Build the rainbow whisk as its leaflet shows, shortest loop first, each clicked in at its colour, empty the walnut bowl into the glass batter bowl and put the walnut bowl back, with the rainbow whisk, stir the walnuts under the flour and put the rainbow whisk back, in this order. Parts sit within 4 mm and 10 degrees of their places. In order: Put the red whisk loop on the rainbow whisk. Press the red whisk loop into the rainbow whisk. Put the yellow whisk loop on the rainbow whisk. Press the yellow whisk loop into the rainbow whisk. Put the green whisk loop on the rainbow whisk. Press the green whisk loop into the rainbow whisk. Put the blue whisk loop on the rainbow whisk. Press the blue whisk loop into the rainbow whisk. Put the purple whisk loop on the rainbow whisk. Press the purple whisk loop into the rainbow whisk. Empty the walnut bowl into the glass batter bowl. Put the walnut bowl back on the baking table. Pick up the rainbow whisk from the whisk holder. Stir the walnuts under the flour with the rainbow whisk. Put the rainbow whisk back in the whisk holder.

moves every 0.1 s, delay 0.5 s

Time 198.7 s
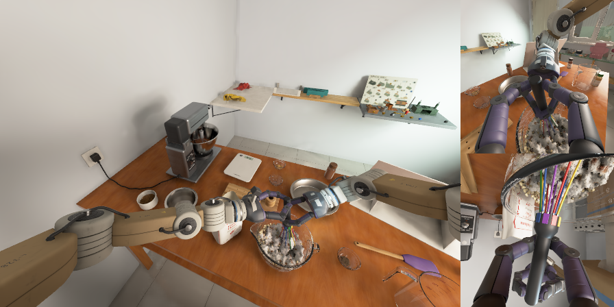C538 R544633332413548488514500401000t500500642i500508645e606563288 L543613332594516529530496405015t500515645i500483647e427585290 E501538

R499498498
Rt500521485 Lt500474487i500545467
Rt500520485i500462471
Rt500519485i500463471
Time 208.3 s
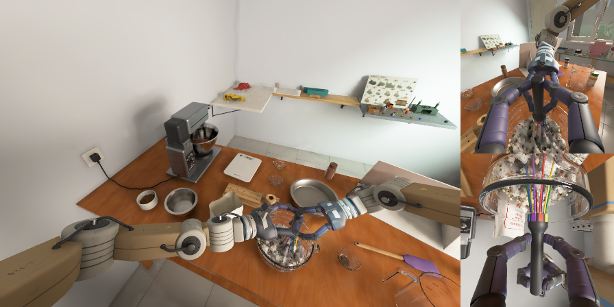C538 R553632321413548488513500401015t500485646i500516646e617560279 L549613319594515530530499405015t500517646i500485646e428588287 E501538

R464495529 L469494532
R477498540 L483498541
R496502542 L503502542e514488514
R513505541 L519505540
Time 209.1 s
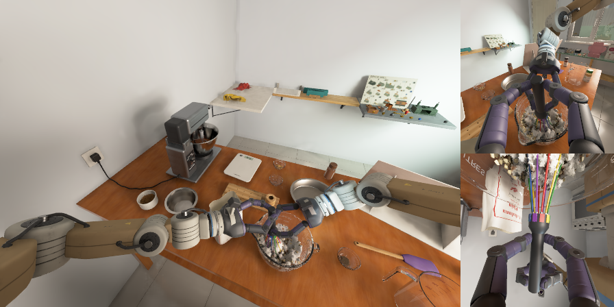C538 R533627323414549487514498401015t500485645i500516646e615560282 L527608323594516531531498405015t500516646i500485646e408584287 E501538

R528505471 L525506469e520509493
R517503462 L512504462
R502501458 L497502460
R488500460 L483500463t500470483i500541472
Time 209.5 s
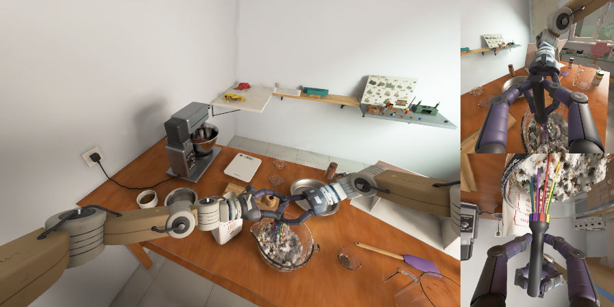C538 R545631332413548487514499401015t500485645i500516646e607561288 L541612332594515530530498405015t500516646i500485646e423584290 E501538

R473498468 L470498472e469505494
R464497479 L462497484e465498497
R459495494 L460495500
R458493507 L462492513
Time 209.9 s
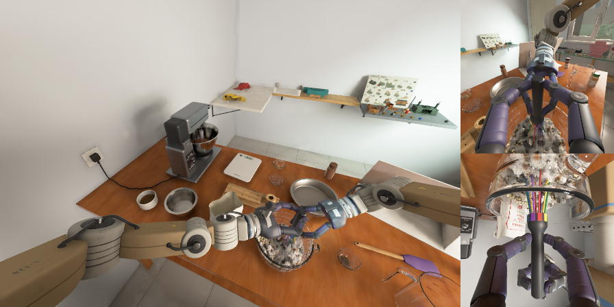C538 R554633321413548489513500401015t500485646i500516646e616560280 L551614320594516530530499405015t500517646i500486645e431588287 E501538

R464489523 L471489527
R475487534 L482486537
R492487541 L499486542e509481518
R508487542 L514486541
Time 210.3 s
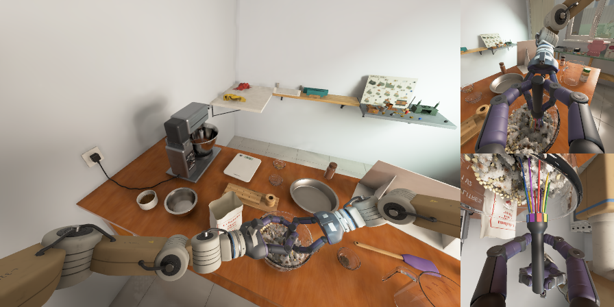C538 R544633312414549489513500401014t500485646i500516646e622561275 L538614310594516530531499405015t500517646i500485645e419591285 E501538

R525489533 L531489531
R538492520 L542492518
R543496500 L545496498
R540500483 L540500480e535505498
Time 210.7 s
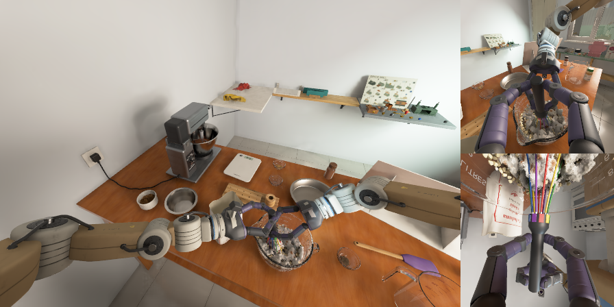C538 R534629323414549488513499401015t500485645i500516646e614562283 L528611323594516530531498405015t500516645i500485645e409586286 E501538

R522505467501500501500 L520505465501500499500e514511493
R500507460500500503500 L496508459501500498500e492516488
R477505469499500506500 L471506470501500495500e472515487
R464500482499500510500 L457501484501500493500e463511488
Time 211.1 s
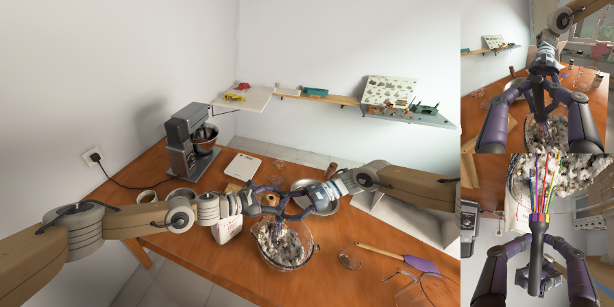C538 R545626334413548488513499401015t500485645i500516646e607559288 L541607334594515530530498405015t500516645i500485645e422581292 E501538

R465494496498500513500 L459494497501500491500e466506491
R473487502498500515500 L468488503501500490500e475503492
R481483501498500517500 L475484502502500489500e481503492
R485481498498500519500 L477482498502500488500
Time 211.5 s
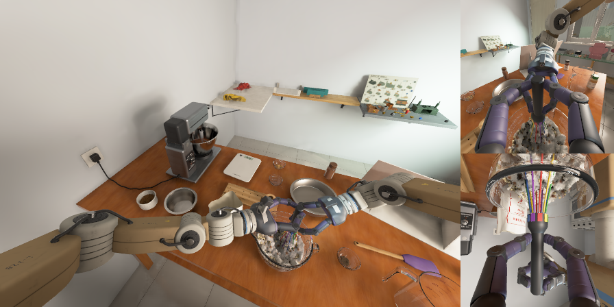C538 R551629322412546488513500401015t500485646i500516646e616559280 L546610321594514530530499405015t500516645i500485645e427586289 E501538

R486481496498500519500 L477483496502500488500
R485481496498500519500 L477484496502500488500
R485482497498500518500 L478485496502500488500
R487484497498500517500 L479487497501500489500
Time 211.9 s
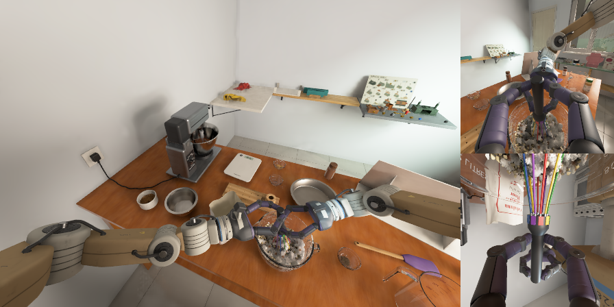C538 R539626321405529487513500401015t500485645i500516646e616566279 L532607320595502530530496405015t500516645i500485645e414589285 E501538

R489486497498500515500 L482489497501500490500
R491489497498501513500 L486491497502500492500
R495493498499501508500 L491494498501500495500
hold
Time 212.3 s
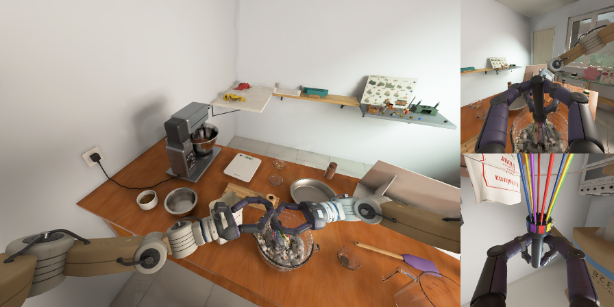C538 R533618320401503486514500401015t500485645i500516646e612574278 L523600319594486530530494405015t500516645i500485645e407591281 E501538

hold
L499499499501500499500
R500498498
hold
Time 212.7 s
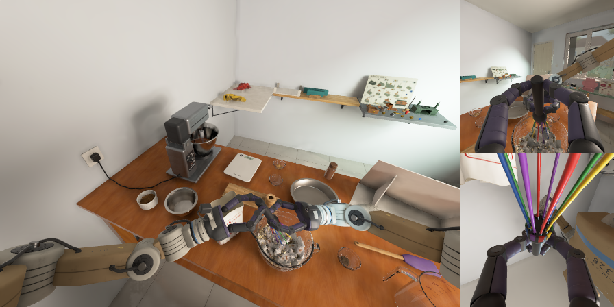C538 R529613320402484487513499401015t500485645i500516646e607581277 L517596318592475530529492405015t500516645i500485645e404593277 E501538

hold
hold
Lt500470483i500541473
hold
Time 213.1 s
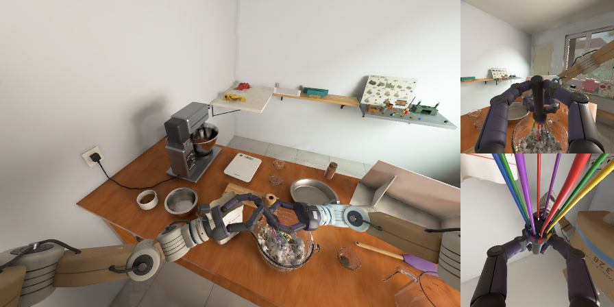C538 R529613320402483487513500401015t500485645i500516646e606582276 L517596318592473530529492405015t500516645i500485645e404593277 E501538

hold
hold
hold
hold
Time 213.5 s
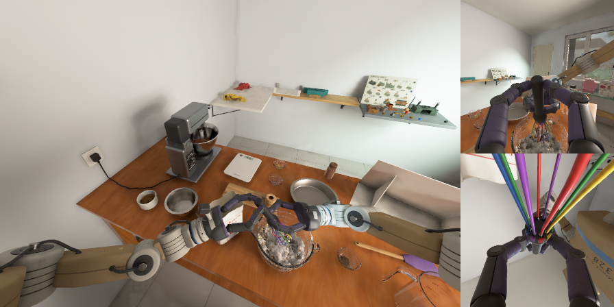C538 R529613320402483487513499401015t500485645i500516646e607582276 L517596318592473530529492405015t500516645i500485645e404593277 E501538

hold
hold
hold
hold
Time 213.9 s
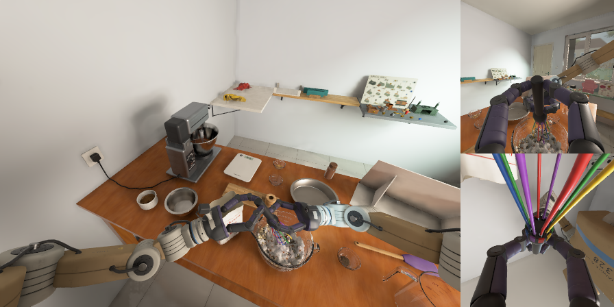C538 R529613320402483487513499401015t500485645i500516646e607582276 L517596318592473530529492405015t500516645i500485645e404593277 E501538

hold
hold
hold
hold
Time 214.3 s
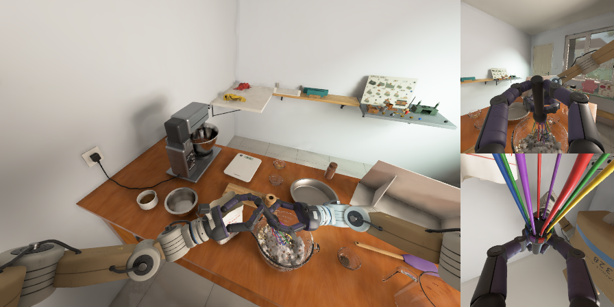C538 R529613320402483487513499401015t500485645i500516646e607582276 L517596318592473530529492405015t500516645i500485645e404593277 E501538

hold
hold
hold
hold
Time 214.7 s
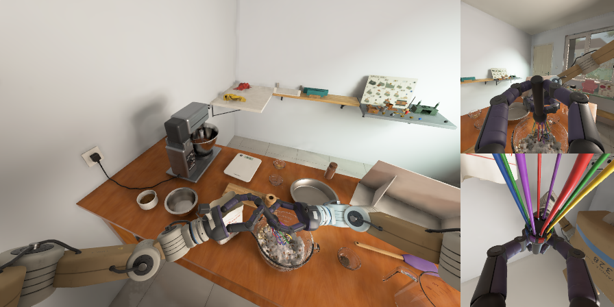C538 R529613320402483487513499401015t500485645i500516646e607582276 L517596318592473530529492405015t500516645i500485645e404593277 E501538

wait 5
R499498498500500501500 L498498498
R498497498500500503500 L497497498500500499500
R497496498500500504500 L496497498500500498500
L496497498
hold
hold
hold
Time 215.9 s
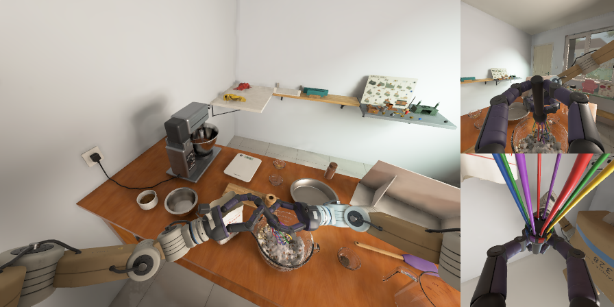C538 R529613320402483487513499401015t500485645i500516646e606582276 L517596318592473530529492405015t500516645i500485645e404593276 E501538

hold
hold
hold
hold
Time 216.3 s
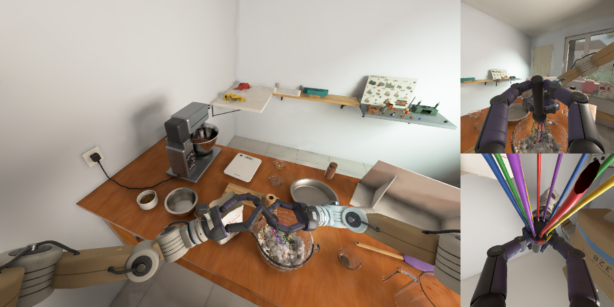C538 R528612320403480487513500401015t500485645i500516646e605583276 L516595318591472530528491405015t500516645i500485645e403593276 E501538

Rt500530483i500458472
hold
Li500541474
hold
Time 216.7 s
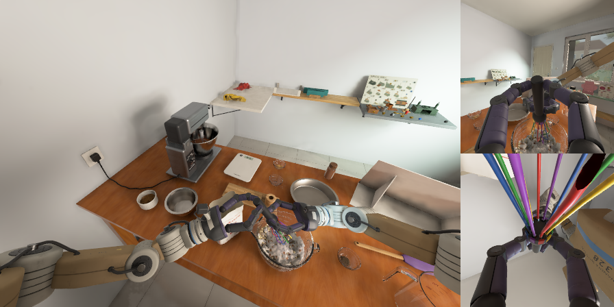C538 R528612320403480487513500401015t500485645i500516646e605583276 L516595318591472530528491405015t500516645i500485645e403593276 E501538

hold
hold
hold
hold
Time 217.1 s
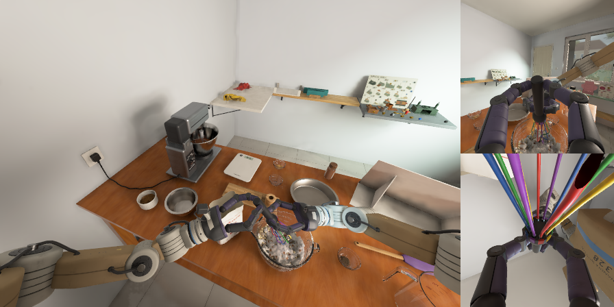C538 R528612320403480487513500401015t500485646i500516646e605583276 L516595318591472530528491405015t500516645i500485645e403593276 E501538

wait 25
Lt500469482i500541475
hold
hold
hold
hold
hold
hold
hold
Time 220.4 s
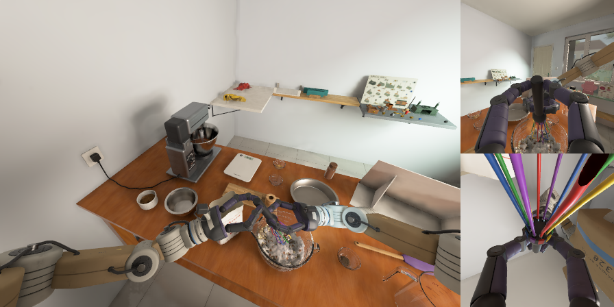C538 R528612320403480487513500401015t500485646i500516646e605583276 L516595318591472530528491405015t500516645i500485646e403593276 E501538

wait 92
Rt500530484i500458471
hold
hold
hold
hold
hold
hold
hold
hold
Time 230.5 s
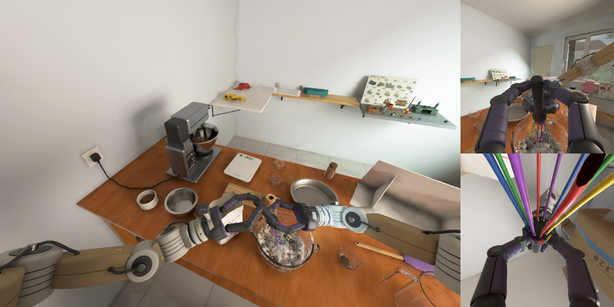C538 R528612320403480487513500401015t500485646i500516646e605583276 L516595318591472530528491405015t500516645i500485646e403593276 E501538

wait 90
R502500498500499499500 L501500499
R504502498500499497500 L504501498500500502500
R507505498501500492500 L508504499500500505500
R509508499502500488500 L512506500499500508500
R512511500503500485500 L516509501499500510500e509492513
R513514501503500482500 L520512501499500511500e513491515
R514516500503500480500 L522514502499500512500e516492514
R514517500503499479500 L523515502498500513500
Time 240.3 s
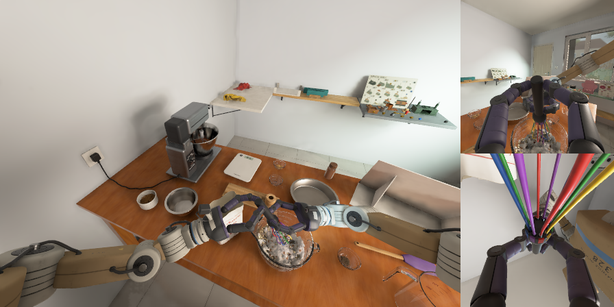C538 R530613320402484487514499401015t500485646i500516646e606583277 L518596318592474530529492405015t500516645i500485646e404593276 E501538

R512518499503499479500 L522516501498500513500
R510517497502500480500 L520516499498500513500
R509516492502500482500 L519515494499500512500
R510514488502499484500 L519513489499500510500
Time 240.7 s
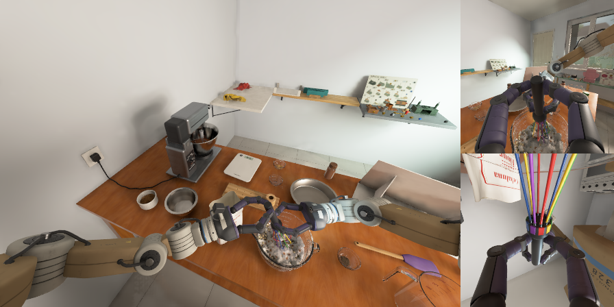C538 R535620320401506487513500401015t500485646i500516646e611576278 L525602319595488530530494405015t500516645i500484646e407591281 E501538

R515511487502499488500 L523510489499500507500
R521506490501500491500 L527506492499500504500
R525500502 L529500504499500502500e531496506
R524496515 L525496517
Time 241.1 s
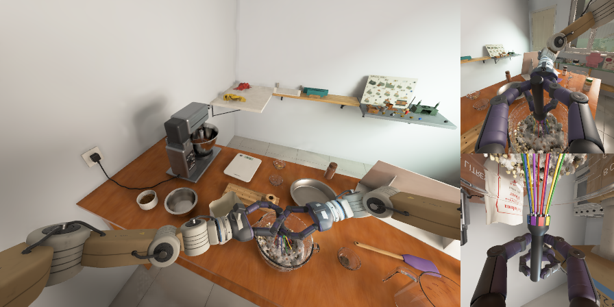C538 R541628320407534488513499401014t500485646i500516645e615567279 L534610319595506530530497405015t500515645i500484646e414589285 E501538

R513491530 L512491531
R500488538 L497488538500500500500
R481485537 L478485535
R465484529 L463484526e474484511
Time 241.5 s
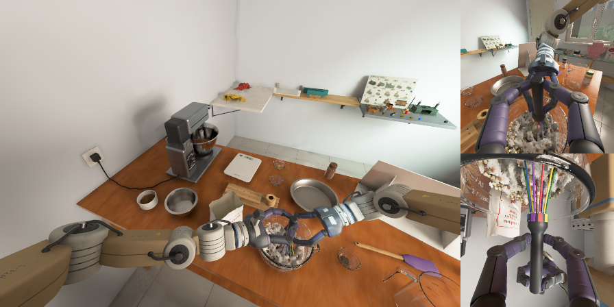C538 R549633317413547488513500401015t500484646i500515645e620561277 L545614316594514530530499405015t500516645i500484646e423590286 E501538

R454485512 L454485509e461487506
R451489494 L454488492e457492499
R458493474 L463493473e460499492
R470498459e520504485 L476497459e469505488
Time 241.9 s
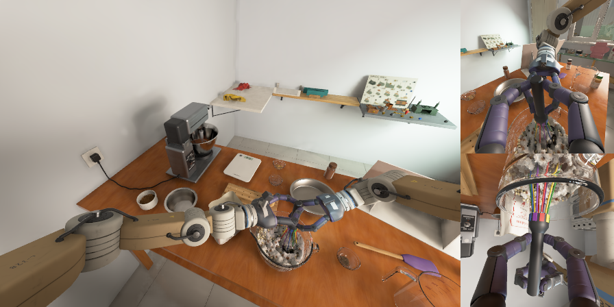C538 R552630330413547488513499401015t500485646i500516645e612560284 L548611330594515530530499405015t500515645i500484646e430585290 E501538

R488503451 L494502452e485512487
R506507451 L511506453e504518488
R524510461 L528510463e523520492
R535512473 L539511475e536518496
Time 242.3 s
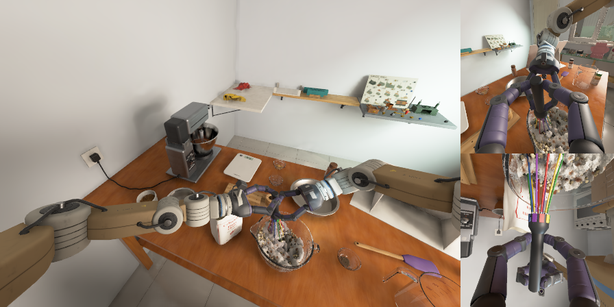C538 R536625333413548488513499401014t500485646i500516645e607559288 L530606332594516530531498405015t500515645i500484646e416580291 E501538

R540512490 L542511493e542512500
R540510505 L540510508e543506502
R533507520 L531507523e537498505
R523505531 L519505532e528493507
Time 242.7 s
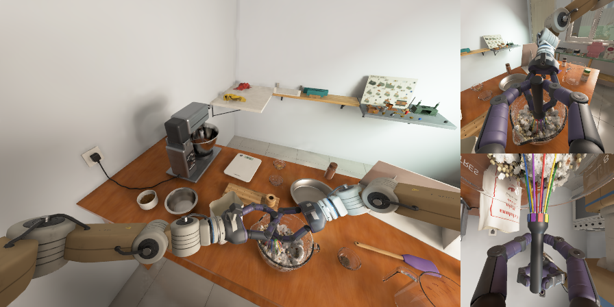C538 R535627316413548489512500401014t500485646i500515645e618560280 L530608314594515530530499405015t500515645i500484646e408585286 E501538

R509502538 L503502537e515490508
R495499539 L489500537e503489509
R479497533 L475497530
R468495525 L465496521
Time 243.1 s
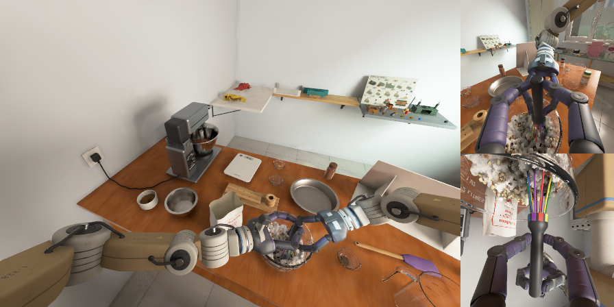C538 R550632314413547488513500401015t500485646i500516645e623560275 L547613313594515530530499405015t500515645i500484646e424590286 E501538

R460492510502500499500 L460492506
R456490496 L460490492
R459487479 L465487477e461495496
R467486466 L474485466e466496494
